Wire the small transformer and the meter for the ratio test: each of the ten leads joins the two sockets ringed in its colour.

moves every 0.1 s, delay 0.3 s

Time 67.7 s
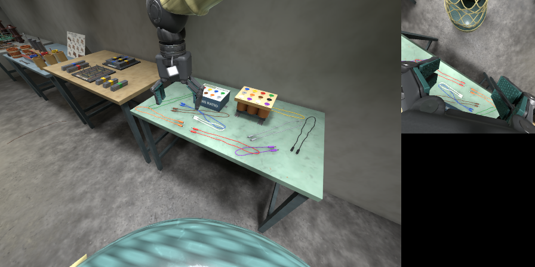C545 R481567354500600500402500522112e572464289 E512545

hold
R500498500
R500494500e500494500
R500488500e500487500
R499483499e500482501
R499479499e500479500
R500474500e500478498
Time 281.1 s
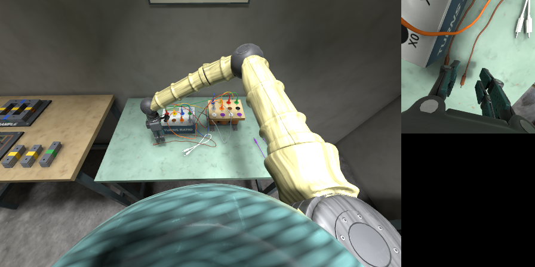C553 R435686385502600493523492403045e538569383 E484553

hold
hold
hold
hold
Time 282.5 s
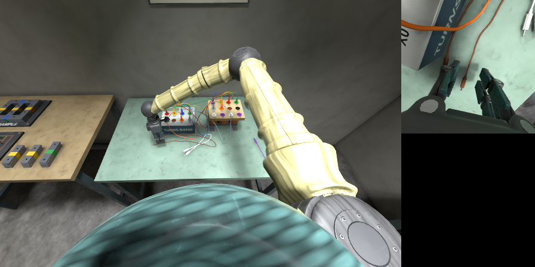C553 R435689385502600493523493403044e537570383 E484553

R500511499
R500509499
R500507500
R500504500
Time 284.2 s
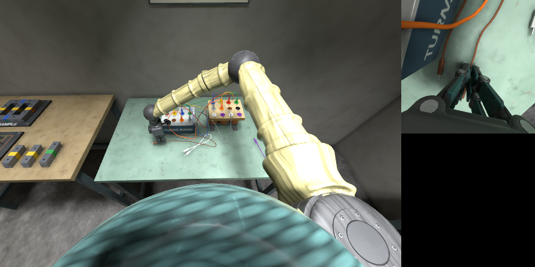C553 R438689384501600494526494404006e542567383 E484553

R545457502518465500500e545451490
R547458509521466500500
R548459515521468500500
R548462519521471500500
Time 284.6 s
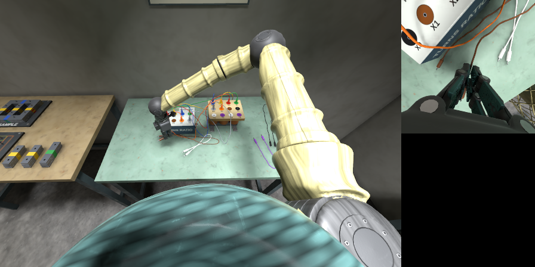C553 R451673382500600506556505417006e555554382 E484553

R549464522521475501500
R549465525522478501500
R549467526522481500500
R551469527523484500500
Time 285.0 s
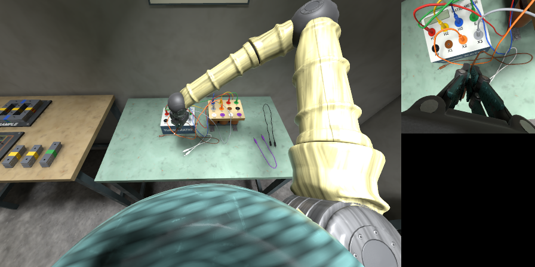C553 R472655387489593535587526459006e579536374 E484553

R552470528524487499500
R552473528525491499500
R552477528527495498500
R553482528529500496500
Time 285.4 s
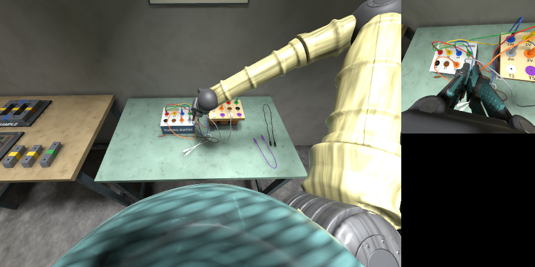C553 R494640399474577558594534497006e611532360 E484553

R553488526531505494500
R553498523533511491500
R551508519533515489500
R546520514528515489500
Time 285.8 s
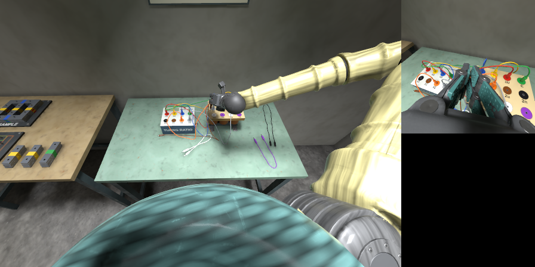C553 R517629410470550581595527518006e638543343 E484553

R538529508521513492500
R525532504512509496500
R512531502504504498500
R504525501
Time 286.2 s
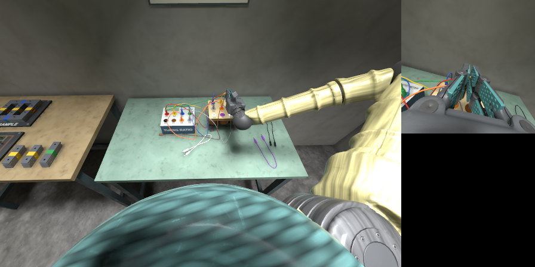C553 R539632418490512599599505509006e642557342 E484553

R500517500
R497508502
R496502505
R495499508
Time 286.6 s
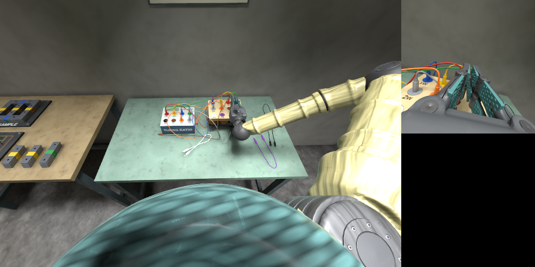C553 R546645420498501600600500502006e637566348 E484553

R495498507
R496497504
R498495502
hold
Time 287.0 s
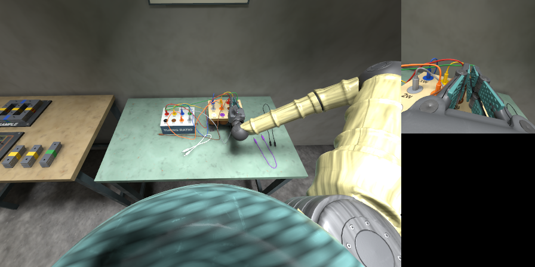C553 R545647422498502600600500502006e635566350 E484553

hold
hold
hold
R499499499
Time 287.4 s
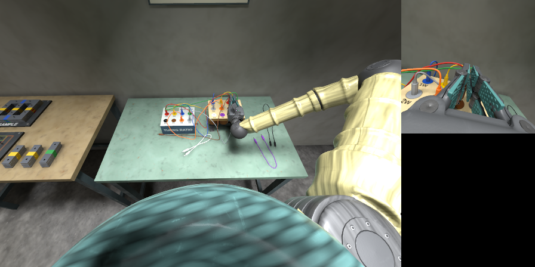C553 R544645423498502600600500502006e634565350 E484553

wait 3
R498502501
R498505501500499500500
R498505501
R499504500
R500504500
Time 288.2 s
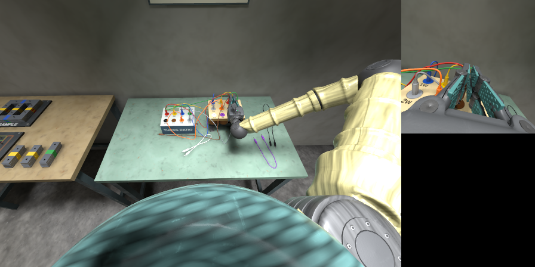C553 R544646423498502600600500502006e634565351 E484553

R500504500
hold
R499501499
hold
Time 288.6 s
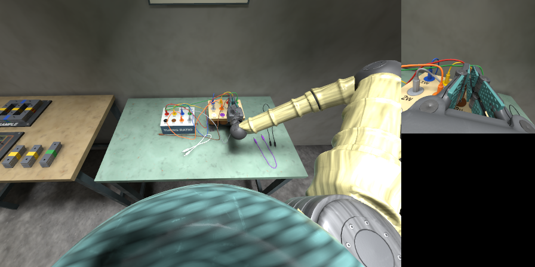C553 R544648423498502600600500502006e633566352 E484553

hold
R499504500
R499507500
R499510500
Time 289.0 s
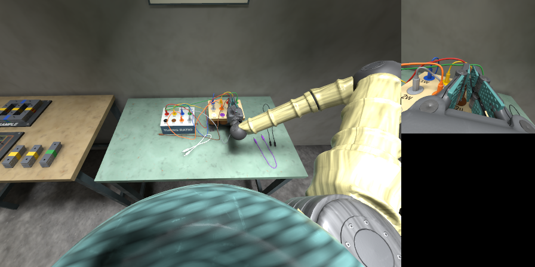C553 R544648423498501600600500502006e633566352 E484553

R499511500498500500500
R500512499496500500500
R500514499495500500500
hold
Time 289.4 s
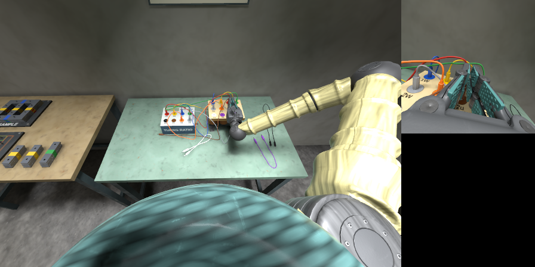C552 R543650424498500600600500502006e632568353 E484553

hold
hold
R499511500
R499512500496499500500
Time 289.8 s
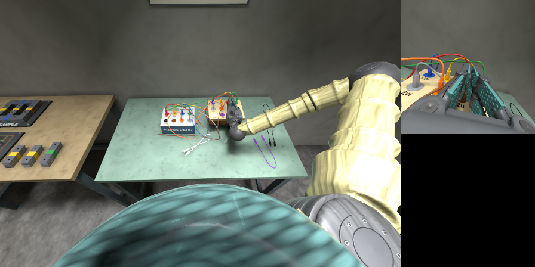C552 R544651424498501600600500502006e631568354 E484553

hold
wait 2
R499506500498500500500
R499500500500500500500
R499498500
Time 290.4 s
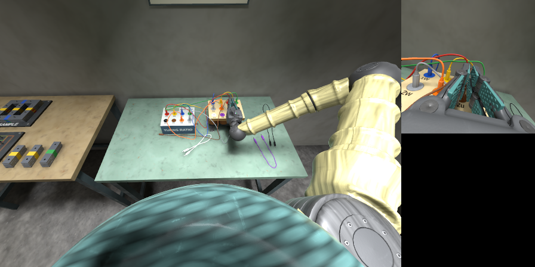C552 R544651424498501600600500502006e632568354 E484553

hold
hold
R498498499501500500512
hold
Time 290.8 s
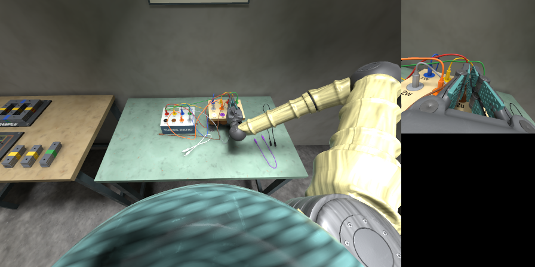C553 R544651423498502600600500502006e632568353 E484553

hold
hold
R500501499
R500500492
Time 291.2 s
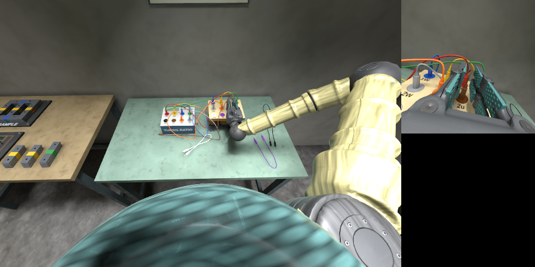C553 R543650423498501600600500502018e632568353 E484553

R500499482
R500495468
R500491459
R493484466e505496496
R483478480499498501500e498489501
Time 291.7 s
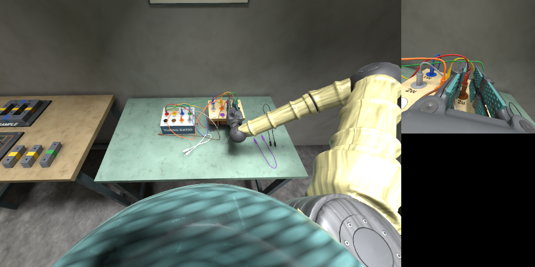C553 R543650420498501600600500502018e633568352 E484553

R465476495491492503500e498481499
R449476503483486506503
R442480505476483508503
R438485505472483508504
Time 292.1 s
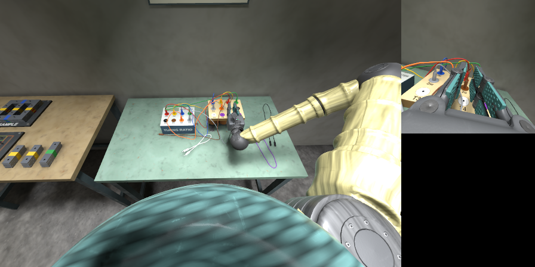C553 R538643406495504600600502505018e635564350 E484553

R436491504471486507500
R436497502471491506500
R436503499471496504500e445457527
R437508496472501502503e436461530
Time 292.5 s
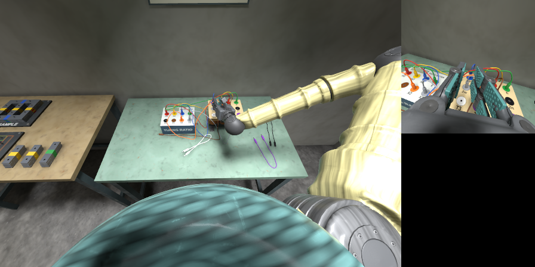C552 R517636408474532591596516522022e633553350 E484553

R437512494473506501500e430475531
R438516492474511500500e426484530
R440520491476515500500e421491528
R442523491477519499503
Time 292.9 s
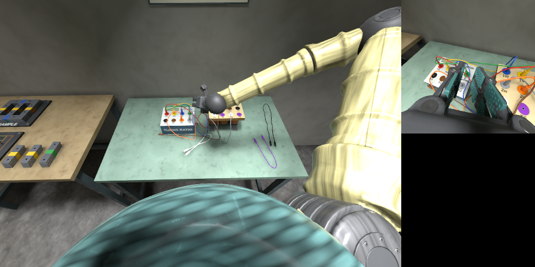C553 R487637408466567566594532515025e604534365 E484553

R443526490477523499500
R443527489477526500500
R445529489478530500500
R448531490479533500500
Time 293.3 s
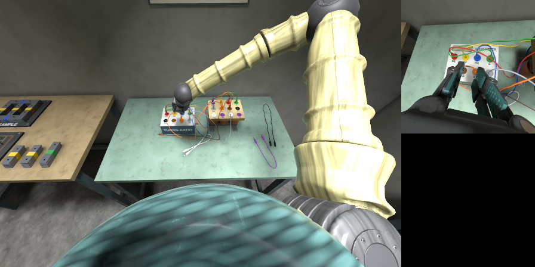C553 R464646405479585548594532485028e578533373 E484553

R452534491479537500500
R457536494480539501500
R466540498486539501500
R477542503492535501500
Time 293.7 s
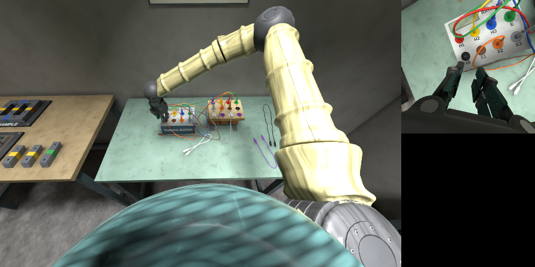C553 R437660400496598519571516431028e542549381 E484553

R487541505497525501500
R496536506500515501500
R501526504
R502516502
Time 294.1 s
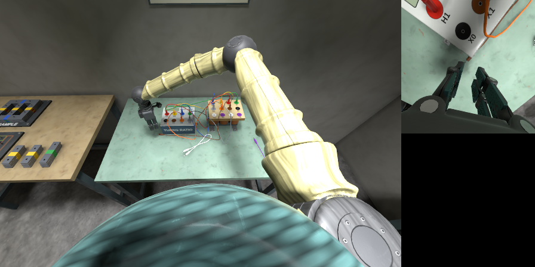C553 R423678400501600500524500403028e527566382 E484553

R501507500
R500502499500500500500
hold
hold
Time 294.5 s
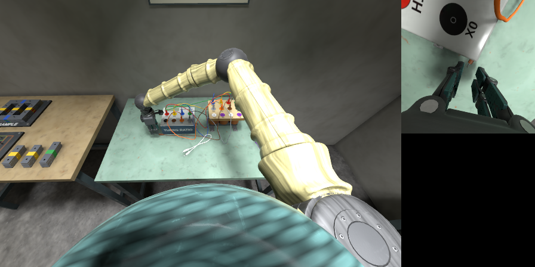C553 R423688402500600500515500401028e526571382 E484553

hold
hold
R500499500
R501499500
hold
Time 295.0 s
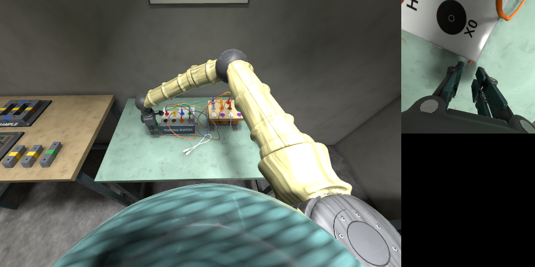C553 R423688401500600500515500401028e526571382 E484553

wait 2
R500504500500500500494
R500508501
R501509501500501500500
R501508500
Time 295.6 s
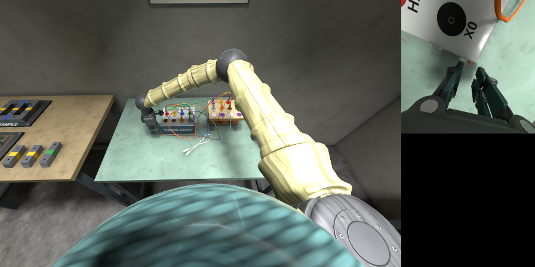C553 R423688402500600500515500401028e526570382 E484553

R501510500
R500513500
R500513500
R500511499
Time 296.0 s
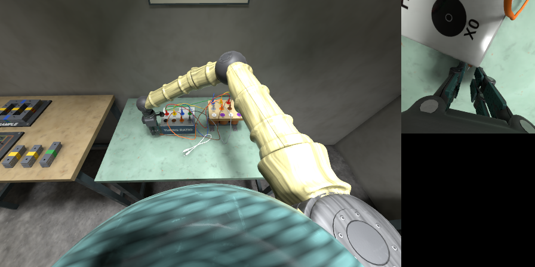C553 R424692402500600500514500401022e525573382 E484553

R500507500
R500505500
hold
hold
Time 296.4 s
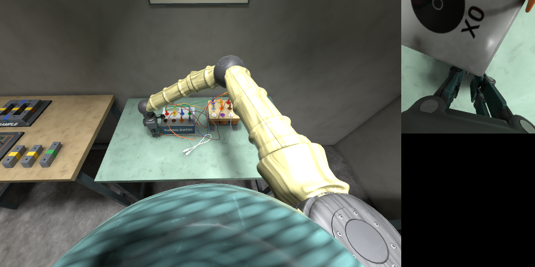C553 R424697402500600500515500401022e524576381 E484553

R500502500500500500490
R500502500500500501490
R500502500500500501490
R500501500500500500493
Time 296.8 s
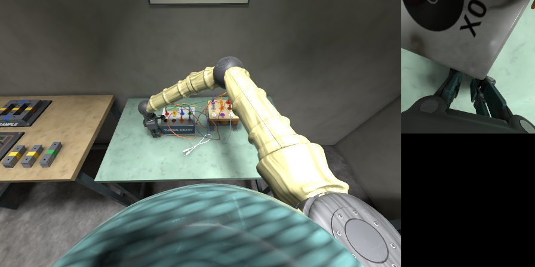C552 R424698402500600500515500401022e524577381 E484553

R500501501500500500493
R501501502501500500494
R501501503501499500494
R501501503500499500494
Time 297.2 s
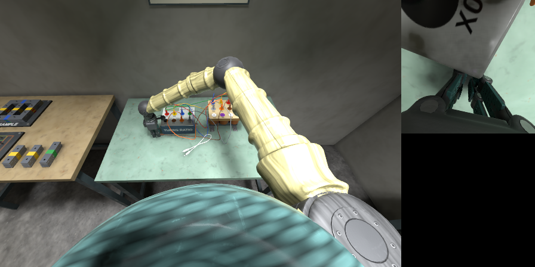C552 R423698401500600500514500401012e524577382 E484553

hold
hold
R500493500501498500500
R500487495501497500500
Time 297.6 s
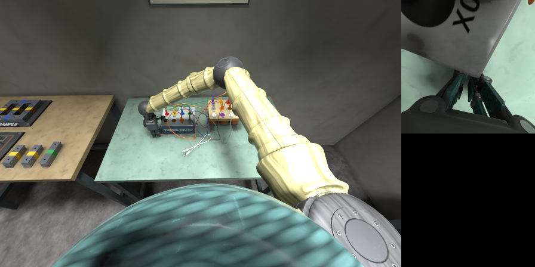C552 R423698401500600499513499401011e524577382 E484553

R499488488501495500500
R499495479500494500500e502495501
R498499473500494500500e501498501
R498500472500493500500
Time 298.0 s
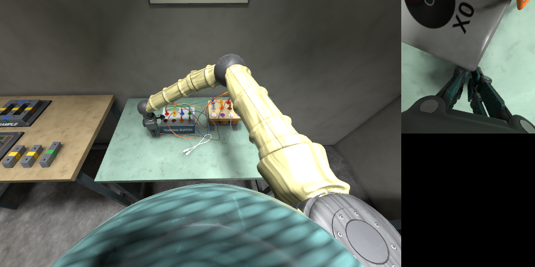C553 R424695399500600500516500401010e525575381 E484553

R498500472500493500500
R498500471500493500500
R498499473499494500500
R498501477499495499500
